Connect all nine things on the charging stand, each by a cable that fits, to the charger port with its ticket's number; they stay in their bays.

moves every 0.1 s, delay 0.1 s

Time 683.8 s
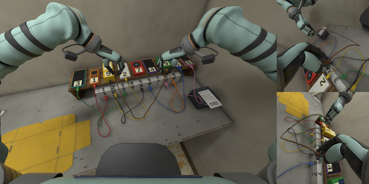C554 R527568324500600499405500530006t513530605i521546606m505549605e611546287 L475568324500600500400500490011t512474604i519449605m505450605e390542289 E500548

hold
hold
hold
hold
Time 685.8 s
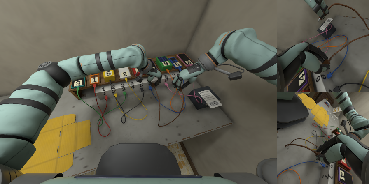C554 R545580312499600501401499489005t512530605i521546606m505549605e623552272 L521597331499600499403499476011t512474604i519449605m505450605e429557307 E500548

R514508487499490499500 L536529504
R512506489500491500500 L529526503501498499500
R509505492500493500500 L521520502
R504502495500496499500 L511510501
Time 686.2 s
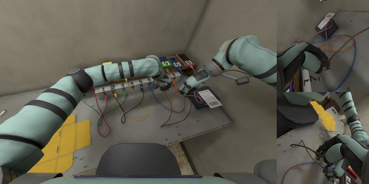C554 R552584307499600500403499475005t512530605i521546606m505549605e626553267 L537610334500600499404499473011t512474604i519449605m505450605e445565306 E500548

L503502500
hold
hold
hold
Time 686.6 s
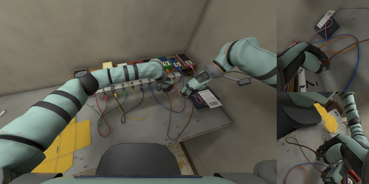C554 R553585306500600500404500471005t512530605i521546606m505549605e626553266 L541613335500600500404500473011t512474604i519449605m505450605e449566305 E500548

hold
Lt500480493m500512494
L498498499
hold
hold
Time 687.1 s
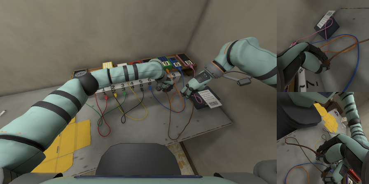C554 R553585306500600500404500471005t512530605i521546606m505549605e626553266 L540613335500600500404500473011t511474604i519450605m506450605e448567305 E500548

hold
L496503505500501500500t503479492i499508497m499511494
L493508511500503500500
Ri496487494 L491511516501504500500
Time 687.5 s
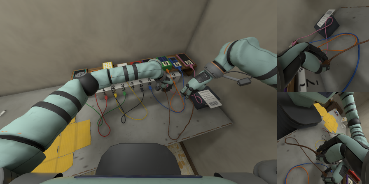C554 R553585306500600500404500471005t512530605i521546606m505549605e626553266 L539615336500600500403500474011t510474604i519450605m507450605e448567305 E500548

L489513520501504500500
L490513519500503500500
L492511515500502500500
L494507511t504480492
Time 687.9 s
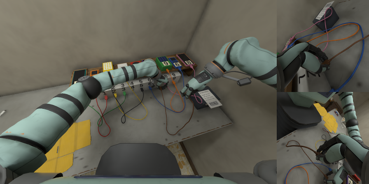C554 R553585306500600500404500471005t512530605i521546606m505549605e626553266 L535621346500600500402500480011t510474604i520450605m507450605e451571303 E500548

L496504508501501500500
L497503505
L497501503
L498499501
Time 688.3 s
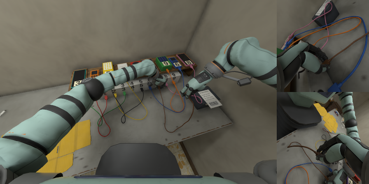C554 R553585306500600500404500471005t512530605i521546606m505549605e626553266 L534624349500600500402500481011t511474604i520450605m507450605e452572303 E500548

hold
Lt504479493
hold
hold
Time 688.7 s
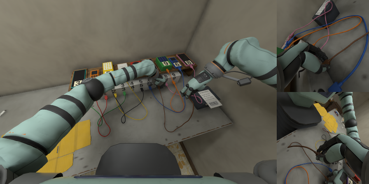C554 R553585306500600500404500471005t512530605i521546606m505549605e626553266 L534624349500600500402500481011t512474604i520450605m507450605e453572303 E500548

L499499499
L499499500
L498498501
L497498502
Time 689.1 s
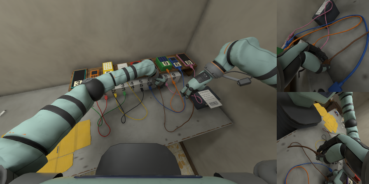C554 R553585306500600500404500471005t512530605i521546606m505549605e626553266 L534624349500600500402500481011t512474604i520450605m507450605e453572303 E500548

L497498502
L497498501
hold
L496499500
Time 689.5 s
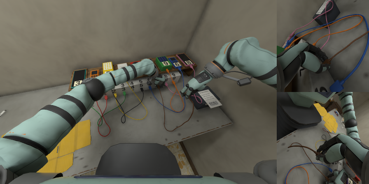C554 R553585306500600500404500471005t512530605i521546606m505549605e626553266 L533624350500600500402500481011t513474604i520450605m507450605e453572303 E500548

hold
hold
L497499501t504477490i498510496m497514493
L497499503500500500500t504474489i498511496m497515493
